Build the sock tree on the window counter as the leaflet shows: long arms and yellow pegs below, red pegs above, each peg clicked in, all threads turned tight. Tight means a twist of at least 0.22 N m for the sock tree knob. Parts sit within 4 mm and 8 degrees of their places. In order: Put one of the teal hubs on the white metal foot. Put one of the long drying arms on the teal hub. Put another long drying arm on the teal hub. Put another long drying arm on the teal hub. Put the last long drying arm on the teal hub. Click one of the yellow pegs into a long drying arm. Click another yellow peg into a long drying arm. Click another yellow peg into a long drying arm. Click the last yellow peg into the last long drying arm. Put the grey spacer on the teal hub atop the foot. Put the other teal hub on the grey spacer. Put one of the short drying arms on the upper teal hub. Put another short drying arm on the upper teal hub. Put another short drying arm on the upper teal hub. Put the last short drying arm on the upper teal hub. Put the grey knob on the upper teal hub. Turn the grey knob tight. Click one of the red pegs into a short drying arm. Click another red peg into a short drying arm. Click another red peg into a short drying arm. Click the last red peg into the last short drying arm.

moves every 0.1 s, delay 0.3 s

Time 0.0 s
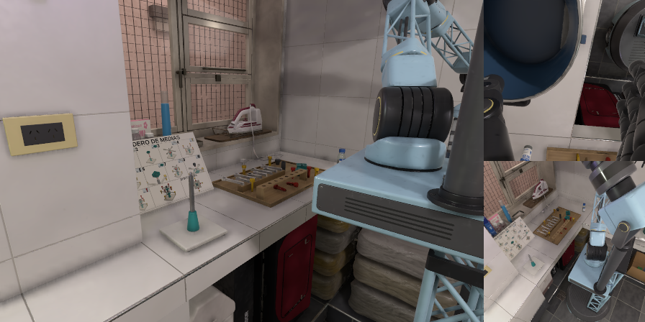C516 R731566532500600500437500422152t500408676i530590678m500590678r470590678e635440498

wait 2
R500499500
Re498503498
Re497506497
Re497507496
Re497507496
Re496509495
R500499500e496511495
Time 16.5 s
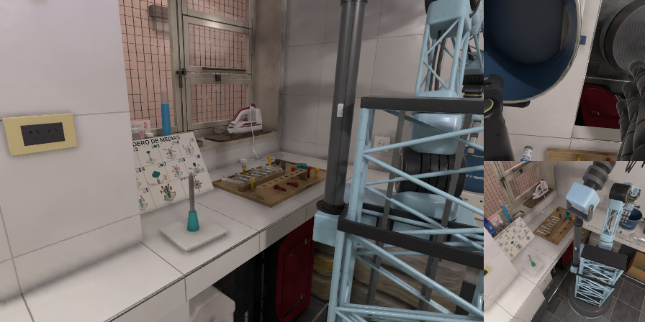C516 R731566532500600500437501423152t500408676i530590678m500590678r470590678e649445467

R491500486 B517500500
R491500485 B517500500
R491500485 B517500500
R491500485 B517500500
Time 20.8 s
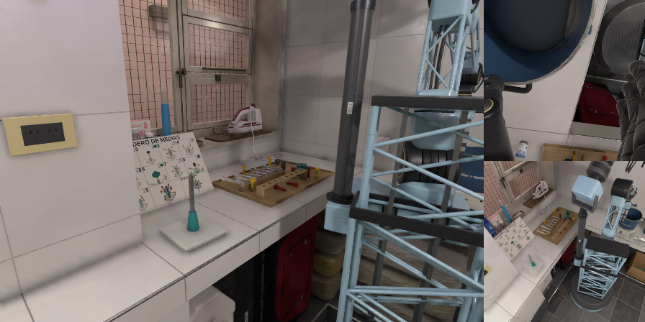C516 R725566540500600500442500418152t500408676i530590678m500590678r470590678e651440471

B500500569
B500500573
B500500576
B500500577
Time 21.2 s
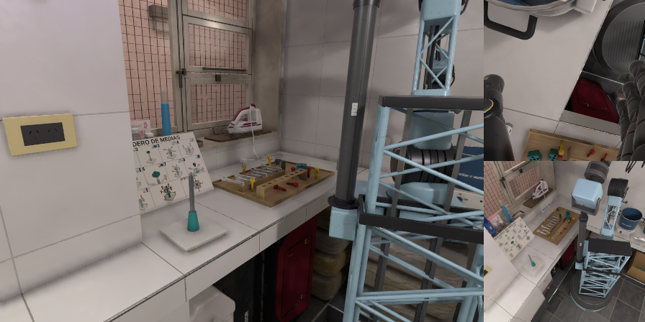C516 R705566554500600500457500410152t500408676i530590678m500590678r470590678e645440474

R499499500 B500500577
B500500577
R500500500 B500500575
B500500572
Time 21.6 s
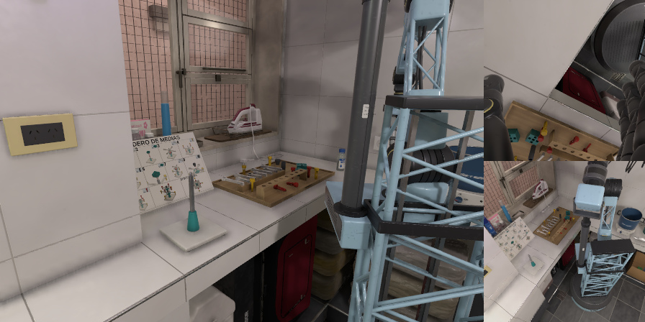C516 R677566568500600500478500402152t500408676i530590678m500590678r470590678e635440476

B500500567
B500500562
B500500555
R501500500 B500500548
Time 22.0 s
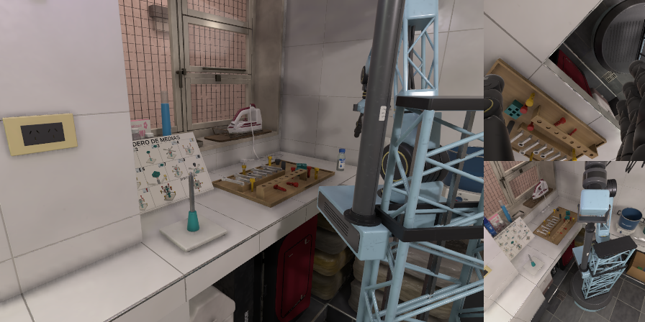C516 R645566574500600500500500400152t500408676i530590678m500590678r470590678e626440475

B500500540
B500500532
R501500500 B500500523
B500500513
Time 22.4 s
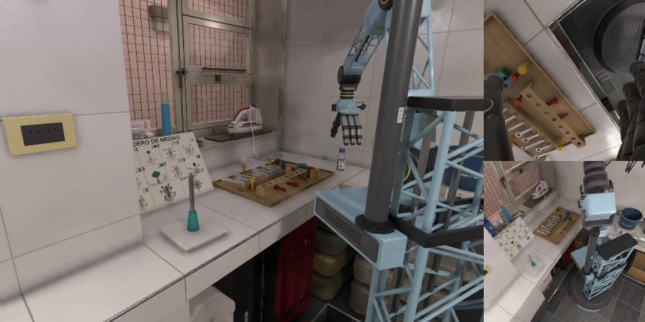C516 R622566575500600500517500401152t500408676i530590678m500590678r470590678e619440474

R502500500
hold
hold
hold
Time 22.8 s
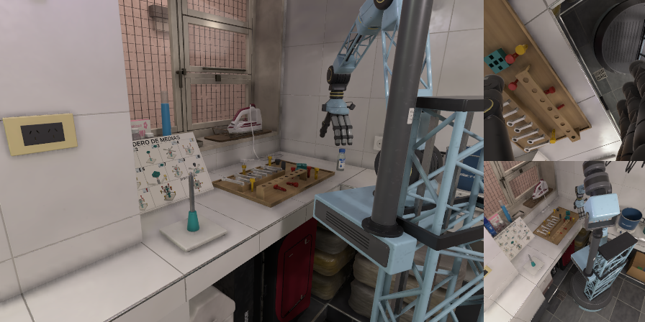C516 R612566574500600500524500403152t500408676i530590678m500590678r470590678e616440473

Ri500501499r500501499
Ri500509496r500509496
Ri500517491r500517491
Ri500523487r500523487
Ri500519488r500519488
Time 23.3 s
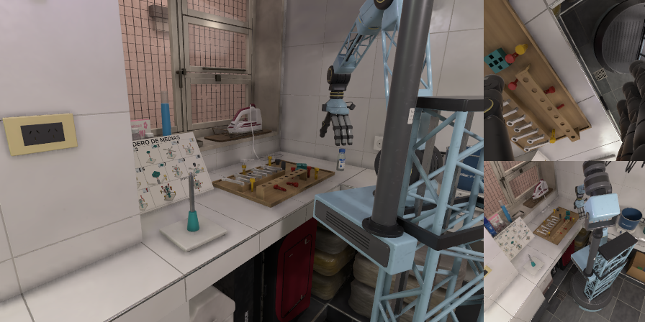C516 R612566574500600500524500403152t500408676i530591678m500590678r470591678e616440473

Ri500516489r500516489
Ri500510492r500510492
Ri500507495r500507495
Ri500505496r500505496
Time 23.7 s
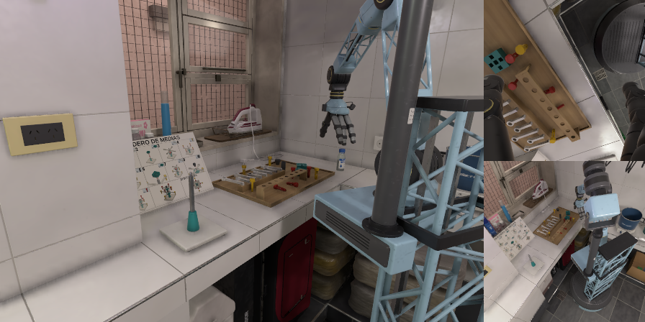C516 R612566574500600500524500403152t500407676i530614665m500590678r470614665e616440473

R499500501500499500500t500503500i500504497m500498500r500504497
R498500505500497500500t500506500m500494500
R497502513500494500500t500509500m500491500
R495506523500490500500t500510500m500490500
